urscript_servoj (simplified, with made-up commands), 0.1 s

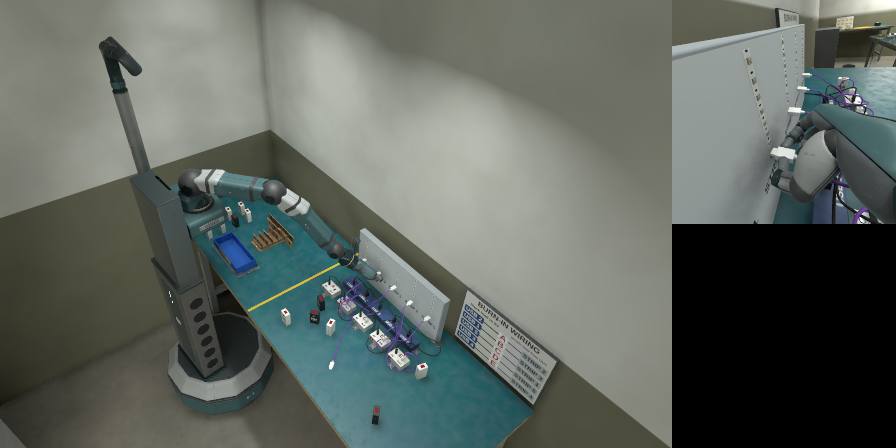R joints 54 82 59 -14 62, 540 -611 115, 70 -7 -71, -16 -98 -6, 3, tips 14 34 106, 18 60 109, 6 45 62. Torso joints 819. Base. Camera -567 -1541 1617, 52 56 -65, 74 -67 1
servoj([0.9506, 1.4332, 1.0320, -0.2463, 1.0815])
rq_move(246)
set_thumb([0.014, 0.034, 0.106])
set_index([0.018, 0.060, 0.109])
set_middle([0.006, 0.045, 0.062])
set_torso([0.819])
set_base([0.000, 0.000, 0.0000])

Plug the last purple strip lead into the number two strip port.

servoj([0.9441, 1.4422, 1.0091, -0.2352, 1.0796])
rq_move(255)
set_thumb([0.021, 0.062, 0.087])
set_index([0.025, 0.031, 0.086])
set_base([0.000, 0.000, -0.0001])
